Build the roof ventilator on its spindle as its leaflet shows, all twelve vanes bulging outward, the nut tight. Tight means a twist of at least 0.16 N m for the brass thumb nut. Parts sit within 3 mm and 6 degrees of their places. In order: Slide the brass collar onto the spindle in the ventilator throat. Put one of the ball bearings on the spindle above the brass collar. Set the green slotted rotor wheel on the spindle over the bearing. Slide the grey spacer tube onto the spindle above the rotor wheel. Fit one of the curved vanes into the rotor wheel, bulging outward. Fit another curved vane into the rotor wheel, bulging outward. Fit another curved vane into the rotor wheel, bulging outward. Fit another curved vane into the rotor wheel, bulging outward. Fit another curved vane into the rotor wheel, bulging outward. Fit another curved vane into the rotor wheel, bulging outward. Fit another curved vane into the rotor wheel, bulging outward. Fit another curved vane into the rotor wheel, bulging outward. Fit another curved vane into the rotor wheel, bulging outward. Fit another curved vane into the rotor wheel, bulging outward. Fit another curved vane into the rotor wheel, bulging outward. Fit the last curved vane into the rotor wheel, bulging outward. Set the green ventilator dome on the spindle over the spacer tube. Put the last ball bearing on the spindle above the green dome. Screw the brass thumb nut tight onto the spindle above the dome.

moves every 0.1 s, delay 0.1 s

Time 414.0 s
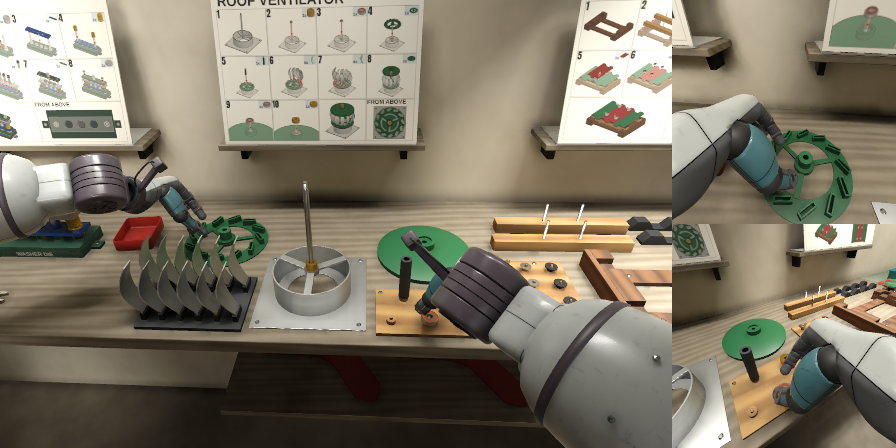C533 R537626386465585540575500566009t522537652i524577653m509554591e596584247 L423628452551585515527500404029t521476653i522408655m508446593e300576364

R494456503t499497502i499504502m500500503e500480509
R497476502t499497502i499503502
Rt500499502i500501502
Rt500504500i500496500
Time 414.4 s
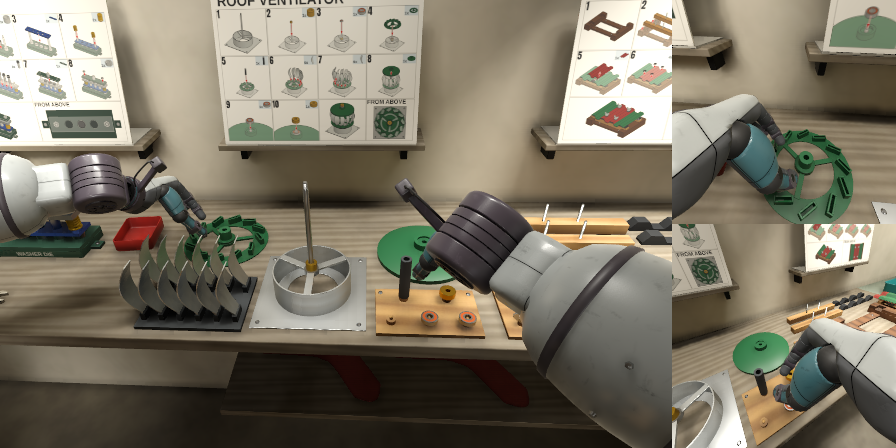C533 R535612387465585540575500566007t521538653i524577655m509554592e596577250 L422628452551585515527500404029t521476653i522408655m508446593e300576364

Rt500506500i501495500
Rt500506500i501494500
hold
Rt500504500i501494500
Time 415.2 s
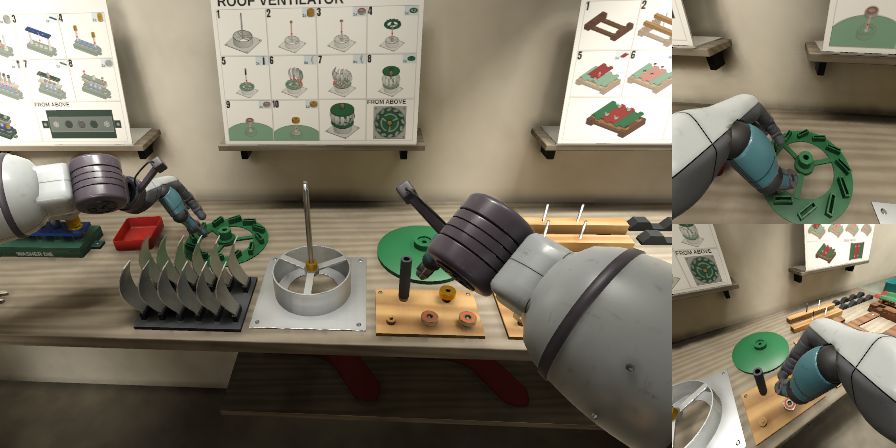C533 R535613387465585540575500566000t522545653i524569655m509554593e596577250 L423628452551585515527500404029t521476653i522408655m508446593e300576364

R505524496t500489500i499512500
R506529496501500499500t500488500i499510499
R506530496501500499500t500489500i499509499
R505529497501500499500
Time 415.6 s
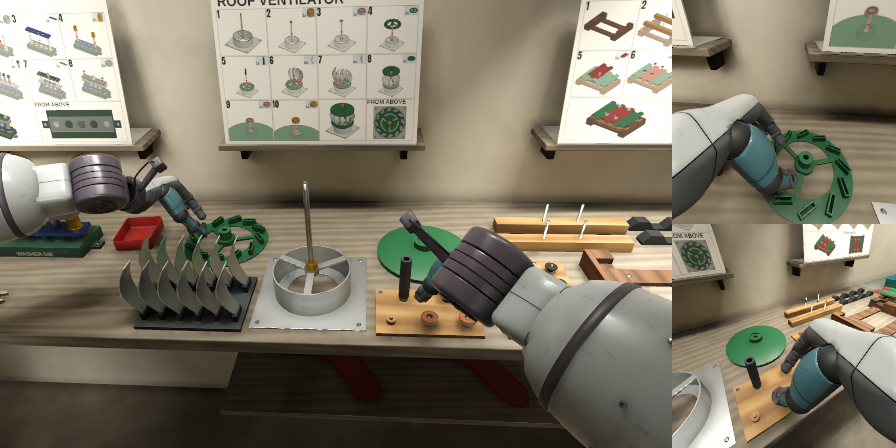C533 R538623386466585541575498566019t522531653i523585655m509554593e596581247 L423628452551585515527500404029t521476653i522408655m508446593e300576364

R502527499501500499500
R500524501e500506499
R499521502
R499517502
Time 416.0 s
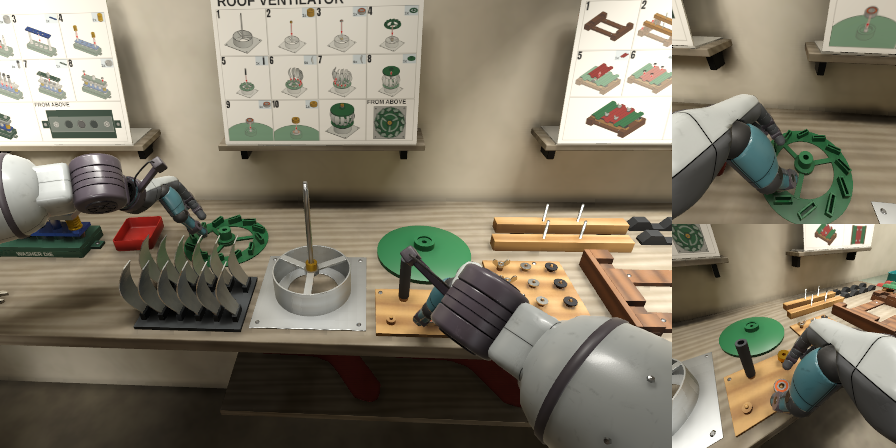C533 R538633385467585542575497566026t521526653i522590654m509554593e596585245 L423628452551585515527500404029t521476653i522408655m508446593e300576364

R498514501
R499509501
hold
R500501500
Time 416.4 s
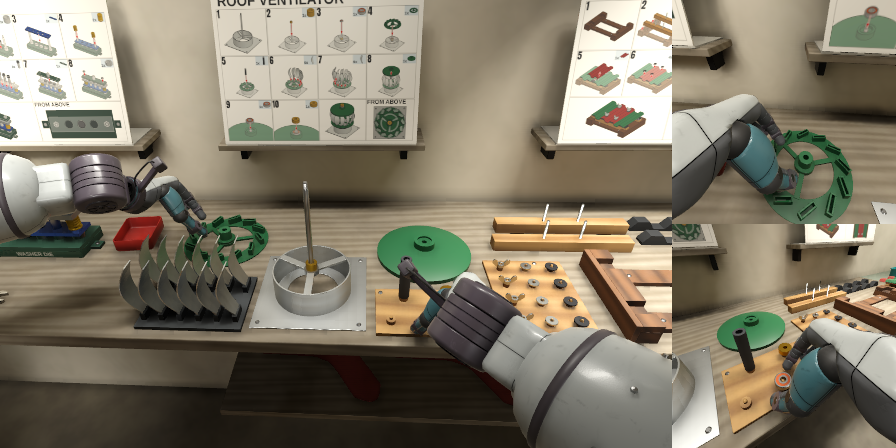C533 R538638386467585542575497566027t522525653i522590654m509554593e596587246 L423628452551585515527500404029t521476653i522408655m508446593e300576364

hold
Rt499502500
R500500500t499505500i500497500
Rt499506500i500496500
R501499500
Rt500505500i501496500
Rt500504500i501496500
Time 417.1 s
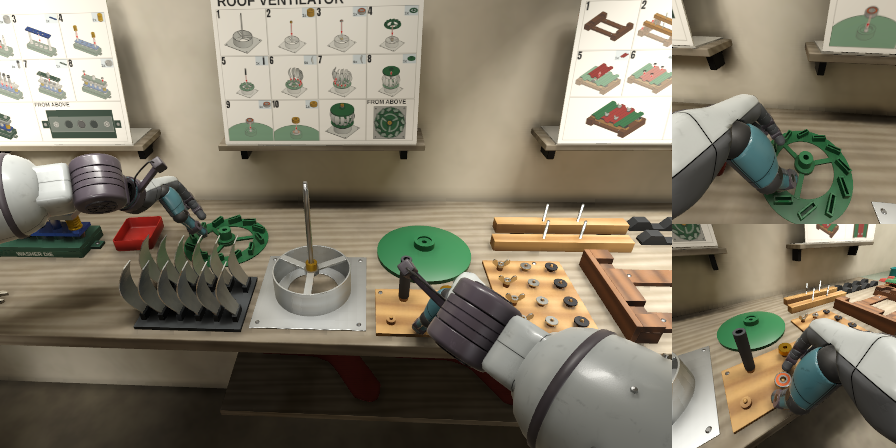C533 R538638386467585542575497566020t521531653i522587654m509554593e596587246 L423628452551585515527500404029t521476653i522408655m508446593e300576364

R500500500t500504500
Rt500504500i500497500
Rt500504500i500497501
Rt499500500i500496501
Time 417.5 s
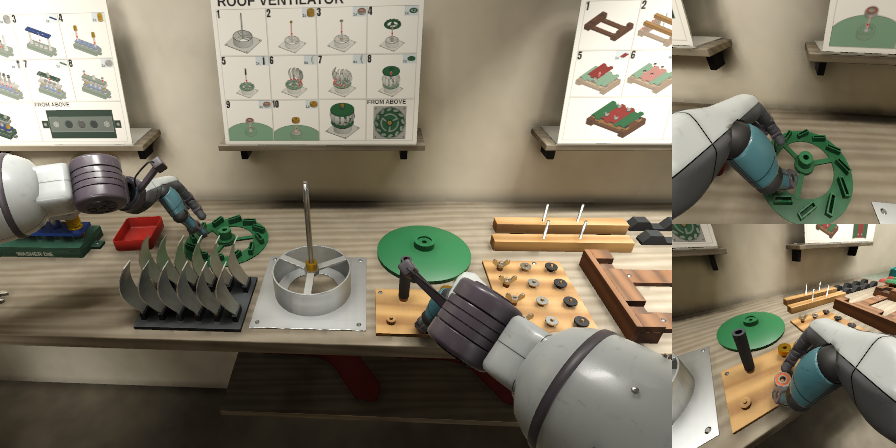C533 R538638386467585542575497566013t522536653i523583655m509554593e596587246 L423628452551585515527500404029t521476653i522408655m508446593e300576364

Rt500503499i500498499
Rt501507498i501494498m500500497
Rt501513497i501491497m500499496
Rt501511497
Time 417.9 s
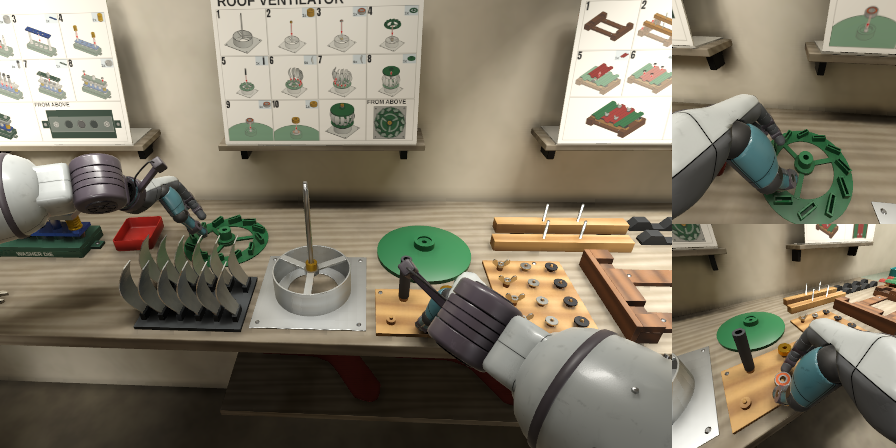C533 R538638386467585542575497566011t522537653i523582655m509554591e596587246 L423628452551585515527500404029t521476653i522408655m508446593e300576364

Rt501511497i502489497m500500496
Rm500500496
R500499500m500500496
R500498500m500500496
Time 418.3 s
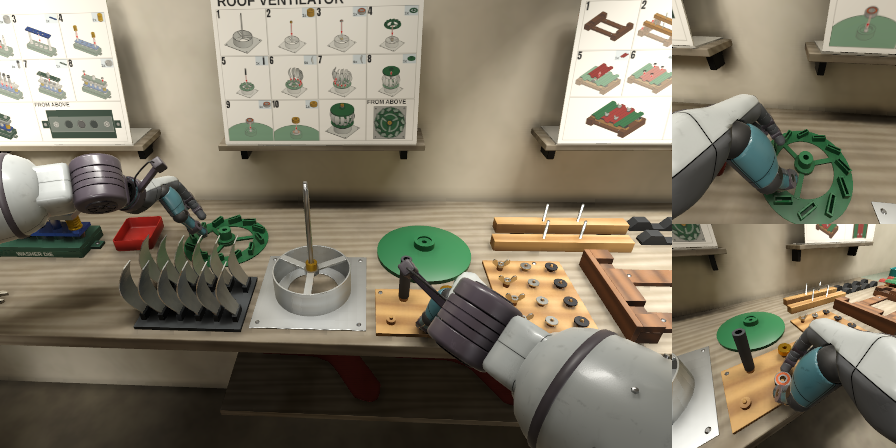C533 R538638386467585542575497566010t522537653i524582654m509554586e596587246 L423628452551585515527500404029t521476653i522408655m508446593e300576364

R500495500
R500493500m500500496
R500487500
R499479500m500501497
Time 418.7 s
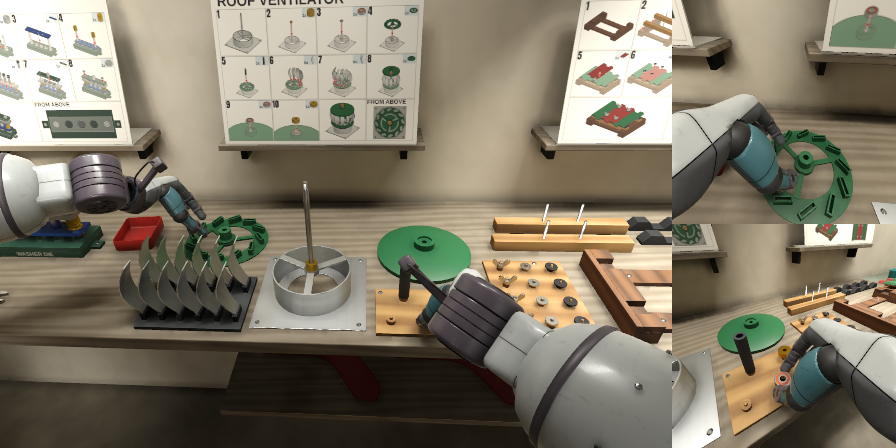C533 R538636386467585542575497566010t522537653i524581654m509554581e596587246 L423628452551585515527500404029t521476653i522408655m508446593e300576364

R497467500
R495456502e501483506
R493448503e500479510
R492446503e500478511
